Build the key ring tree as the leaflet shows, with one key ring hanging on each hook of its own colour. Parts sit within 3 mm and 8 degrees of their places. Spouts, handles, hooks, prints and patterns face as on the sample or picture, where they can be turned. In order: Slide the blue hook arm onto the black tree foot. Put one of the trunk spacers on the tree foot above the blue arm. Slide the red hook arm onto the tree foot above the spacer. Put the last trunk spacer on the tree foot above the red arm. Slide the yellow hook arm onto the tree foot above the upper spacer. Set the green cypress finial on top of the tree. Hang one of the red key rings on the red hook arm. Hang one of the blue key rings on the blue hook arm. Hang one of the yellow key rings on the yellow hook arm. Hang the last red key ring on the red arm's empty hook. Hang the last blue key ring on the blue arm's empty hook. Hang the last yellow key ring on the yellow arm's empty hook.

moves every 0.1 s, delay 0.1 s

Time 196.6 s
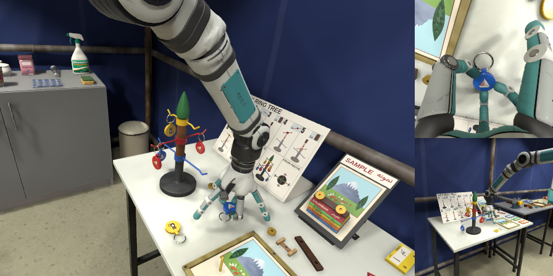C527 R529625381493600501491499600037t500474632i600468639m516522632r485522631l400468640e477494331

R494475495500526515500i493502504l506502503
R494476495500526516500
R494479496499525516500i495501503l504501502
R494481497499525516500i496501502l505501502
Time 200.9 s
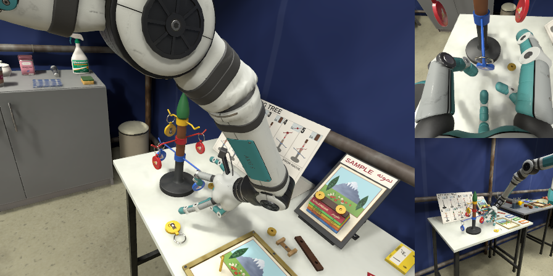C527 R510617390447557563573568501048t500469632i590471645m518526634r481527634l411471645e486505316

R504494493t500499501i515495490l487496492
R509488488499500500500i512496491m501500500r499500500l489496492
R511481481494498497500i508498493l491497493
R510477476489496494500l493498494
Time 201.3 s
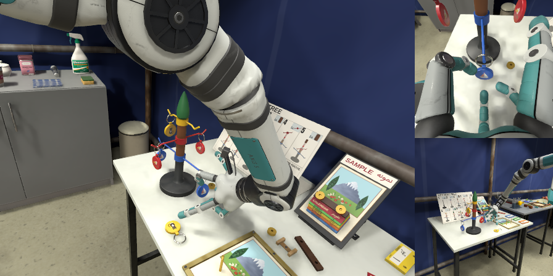C527 R513615388447557562573568500049t500468634i607465634m519527634r481527634l394466635e487502315

R501480475483492490500i502500498
R490486476480488487500i502499498
R482492479479486485500i502499498
R477499481480485484500i502499498
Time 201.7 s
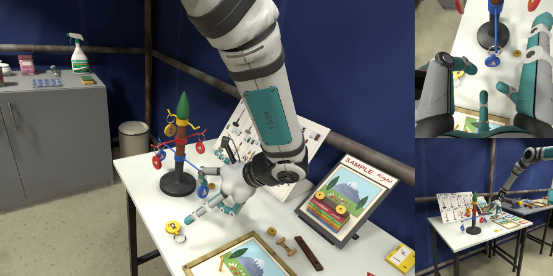C527 R513608377450576541583556495050t500468634i609465633m519527634r480527634l388464630e487482317

R473505483483483483500i504499496
R471511485485482482500
R471518488488481481500
R471524492492480481500i502499498
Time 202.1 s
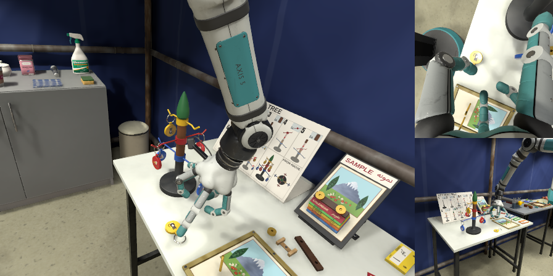C527 R503610368467594509594533505050t500468634i609465633m519527634r480527634l388464629e478468325

R473529497497481482500
R476532501500482484500
R483528504502486488500i504499496
R491521505503491493500
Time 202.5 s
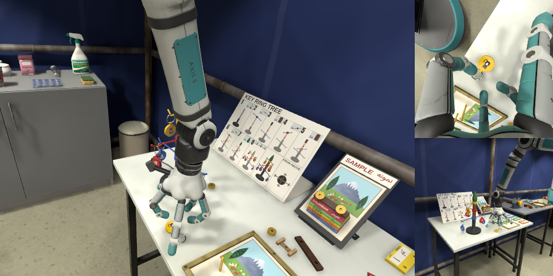C527 R493621366490599497595510528050t500468634i609465633m519527634r480527634l388464629e468468336

R496512502502496497500
R499503500501499499500
hold
hold
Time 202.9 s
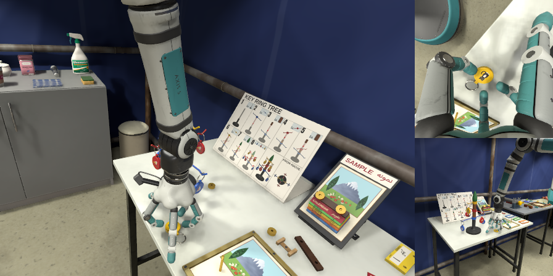C527 R490630368500600499592500539050t500468634i609465633m519527634r480527634l388464629e466472339

hold
hold
hold
hold
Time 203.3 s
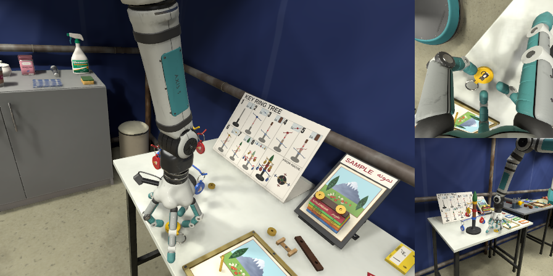C527 R490629368500600500592500539050t500468634i609465633m519527634r480527634l388464629e466472339

hold
hold
hold
hold
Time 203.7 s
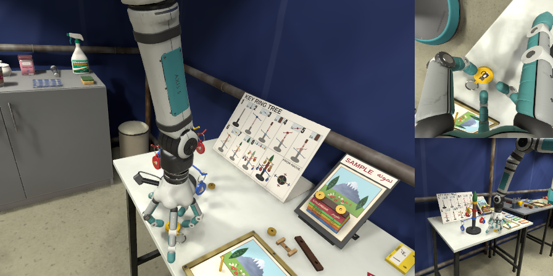C527 R490629368500600500592500539050t500468634i609465633m519527634r480527634l388464629e466472339

hold
R500507499
R500514499
R500515498
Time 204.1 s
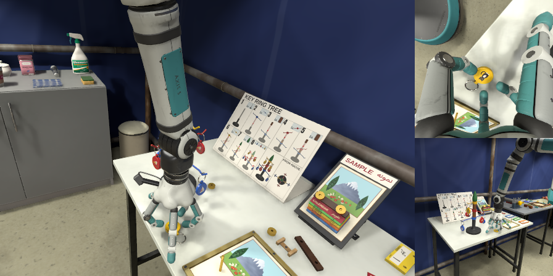C527 R490631368500600500592500539050t500468634i609465633m519527634r480527634l388464629e466473339

R500511499t500501499m499499499r501499499
Rt500504499m497496499r503496499
R499503498t500504500m497496500r504496500
R499503498500500500500m497496500
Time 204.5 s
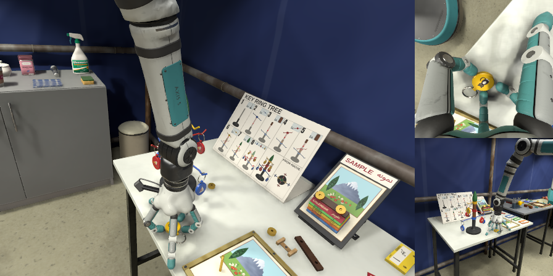C527 R490635368500600500592500539046t500469632i609465633m518525632r481525632l388464629e467477340

Rm497497501r503497501
Rt500496501m497497500r500500501
Rt500502500m499500500r500499500
Rt500507497i502499498m498498498r502497498l503501503
Rt500511496i498500501m497496497r504495497l506502505
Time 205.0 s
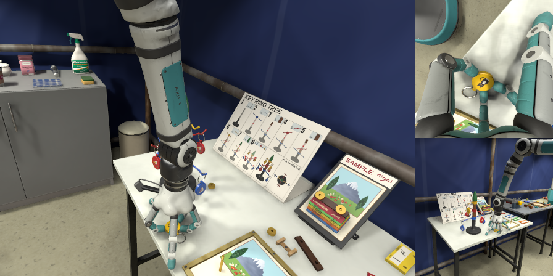C527 R490635368500600500592500539039t500471632i609465633m515521632r484522632l388464629e467477340

Rt500510495i495501504m496494496r505494496l506502505
R499501498i494502505r505493496l506502505
R499497498t500508496i493502505m496493496l506502505
R500491498i493502506
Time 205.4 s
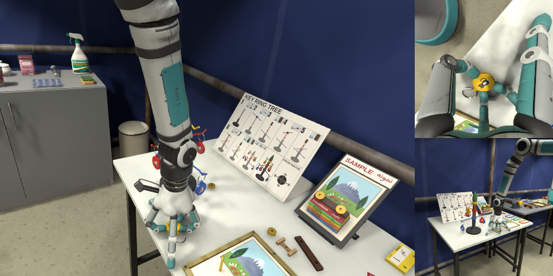C527 R490635368500600500592500539036t500474632i608466634m515521631r484522631l391465633e467478339

R500481498500502500500l506502505
R501472498499505500500t500508495i498501502l506502504
R504465498498513502500l507502504
R507461498498521505500l506502504
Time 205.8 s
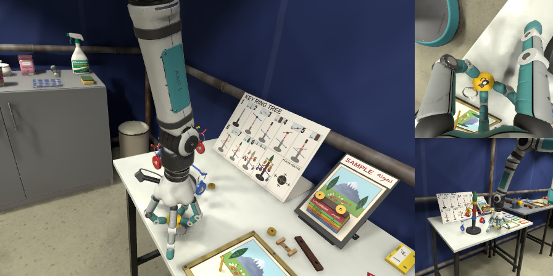C527 R490626368499600499594501533036t500474632i601468640m515521631r484522631l400468639e466470338

R509462499498526506500l507502504
R509465500497527507500
R509468500497527508500
R510469501497527508500i501499499l503501501
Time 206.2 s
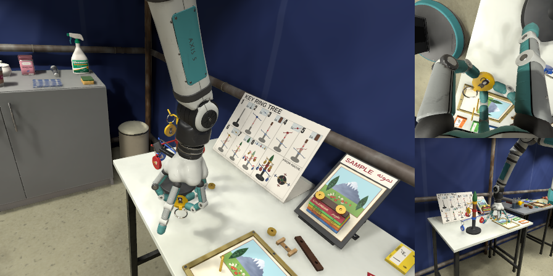C527 R494610368489599498599511494036t500474632i598469641m515521631r484522631l407470644e467459334

R509472502497527508500
R509474503497527509500m495494497l503501501
R509477503497527510500
R510478503497527510500
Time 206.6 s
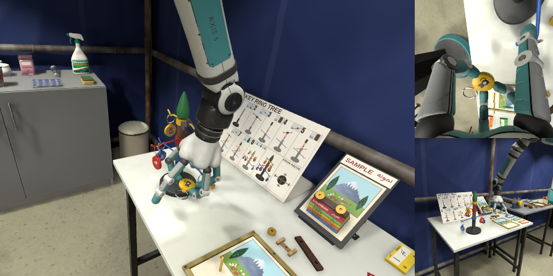C527 R498598370476597501586522454036t500474632i597469642m515521632r484522631l410471645e470454329

R509479504497526510500
R509480505497526511500
R509483505497526512500
R508484505497526512500
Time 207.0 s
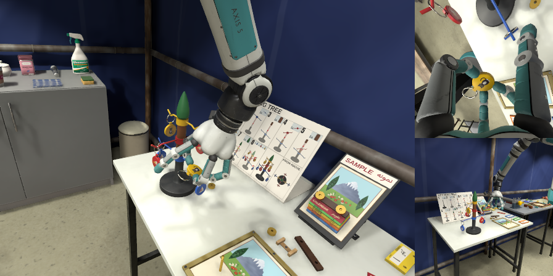C527 R501589373462592509556530423036t500474632i596469642m515521632r484521632l411471645e473454324

R508485506497525512500
R507487507496525513500
R507489508496525514500
R507489509496524514500
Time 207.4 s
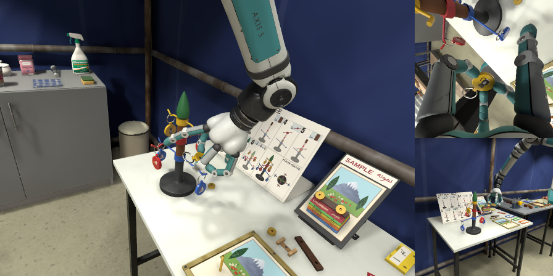C527 R505583376450584521515532406036t500474632i596469642m515521632r484521632l411471645e477457321

R507490510496524514500
R506492511495524515500m496494496r505494497
R504494512495523516500
R503496512495523516500
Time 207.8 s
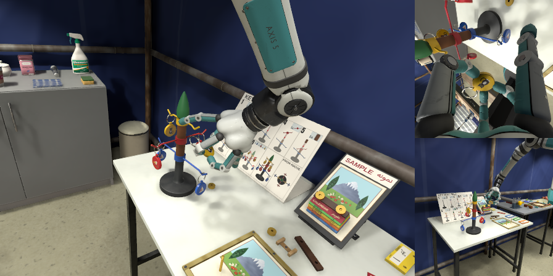C527 R507579382442574534473523406036t500474632i596469642m515521632r484522632l411471645e481462319

R503497513494523516500
R501499514493522516500
R500500516493520516500
R498502516494519515500
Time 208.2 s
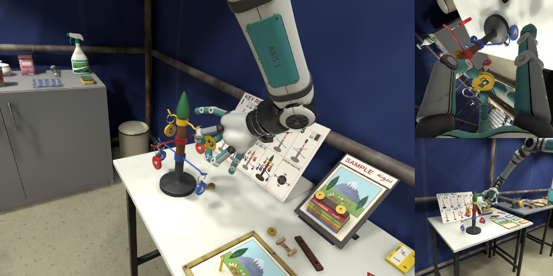C527 R508578388440565546443506418036t500474632i596469642m515521632r484522632l411471645e483468318

R496503514495515512500
R494503510496509508500
R496502505498504504500
R499500501500502501500
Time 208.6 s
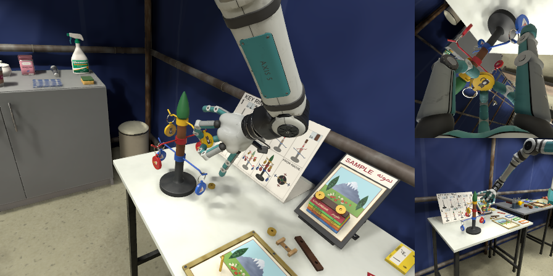C527 R507579395439558554427487433036t500474632i596469642m515521632r484522632l411471645e484472320

hold
hold
R496504502501500500500
R492508507
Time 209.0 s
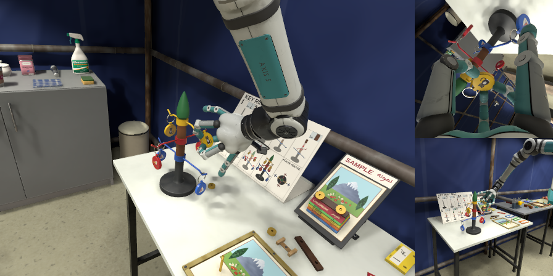C527 R507580396440557555426486434036t500474632i597469642m515521632r484522632l411471645e484472320

R491509508501500500500
R493508507
R494508505
R496506503
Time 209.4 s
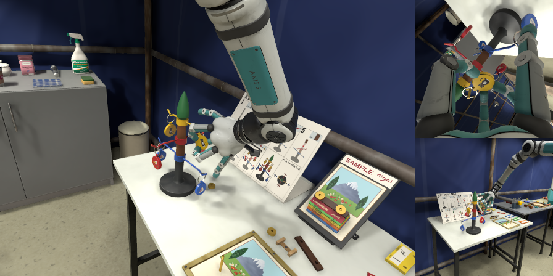C527 R503584399440557556426486434036t500474632i597468642m515521632r484522632l411471645e483476322

R499503501
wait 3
Rt500504498i501500499m498497498r503497498
R499499499t500499500i501500500m500499500r500499500
Ri501500500m500501500r499500500
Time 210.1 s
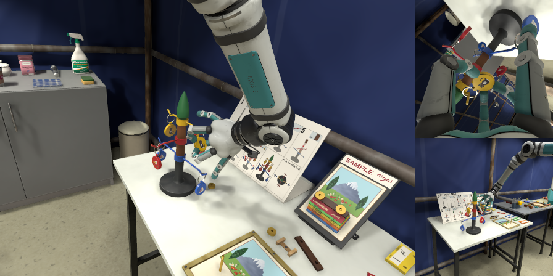C527 R503586400440557556426486434037t500474632i596469642m515521632r485522632l411471645e482477323

Rm500501500r499501500
Rt500500499m500501500
Rt500499500i502499499m501501500r500501500l498499499
Rt500495501i503499498m503504501r497504501l497499499
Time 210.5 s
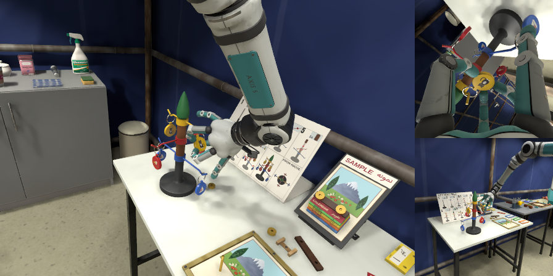C527 R503586400440557556426486434040t500472632i596469643m516522633r483523633l411471645e482477323

Rt500495501i507498495m503504501l488496494
Ri507498495l487496492
Ri507497494r499501500l487496491
R503496495i508497494l489496492
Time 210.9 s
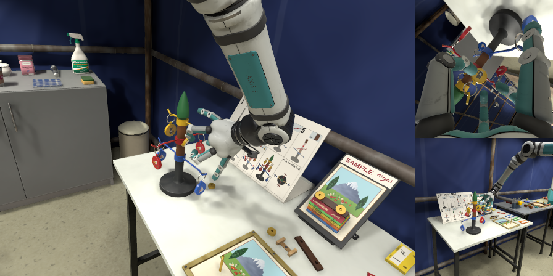C527 R503586400440557556426486434049t500467633i601467639m519526633r481526634l401468640e482477323

R508490490i508497493l491497492
R514480484i507498494l494498495
R518469480
R518465480l498499498
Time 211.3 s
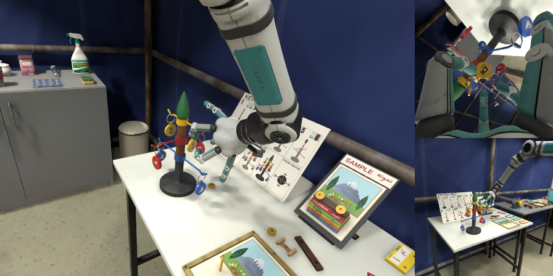C527 R506582397440557556426486434050t500467633i610464632m519526633r481527633l389464631e484474320

R514470483
R508480489500500500500i501500499
R503491496
hold
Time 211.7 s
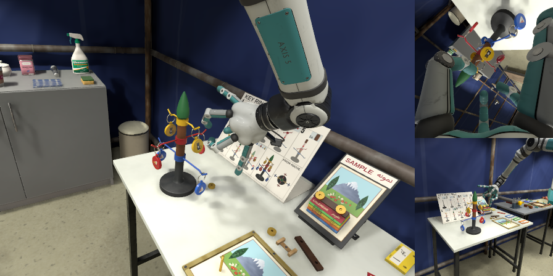C527 R513569390440557556426487434050t500467633i612464630m519526633r481527633l388463629e485466315

hold
hold
hold
hold
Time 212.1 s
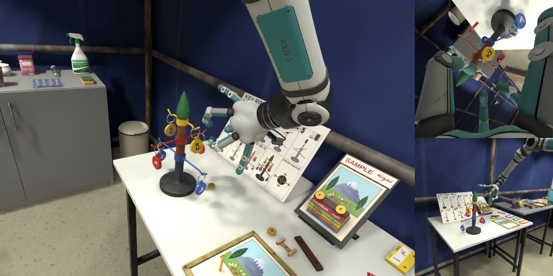C527 R513569390440557556426487434050t500467633i613464629m519526633r481527633l387463629e485466315

hold
hold
hold
hold
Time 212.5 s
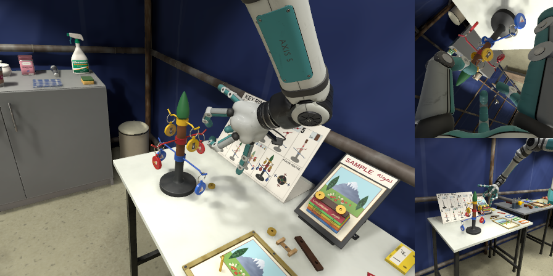C527 R513569390440557556426487434050t500467633i613464629m519526633r481527633l387463629e485466315

hold
hold
hold
hold
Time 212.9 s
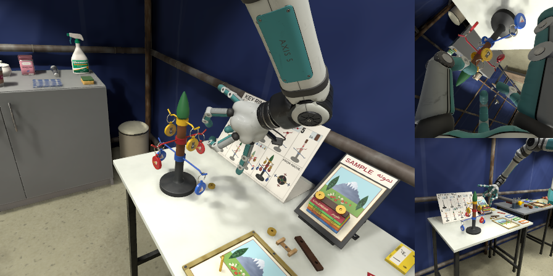C527 R513569390440557556426487434050t500467633i613464629m519526633r481527633l387463629e485466315

hold
hold
hold
hold
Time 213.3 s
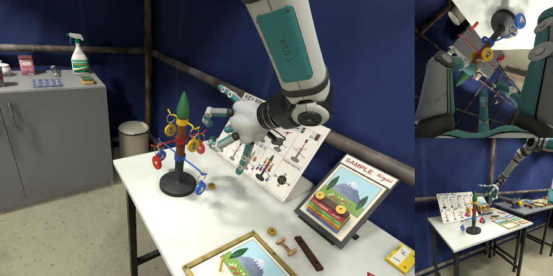C527 R513569390440557556426487434050t500467633i613464629m519526633r481527633l387463629e485466315

hold
hold
hold
hold
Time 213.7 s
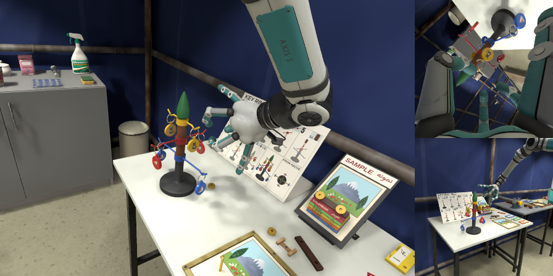C527 R513569390440557556426487434050t500467633i613464629m519526633r481527633l387463629e485466315

done
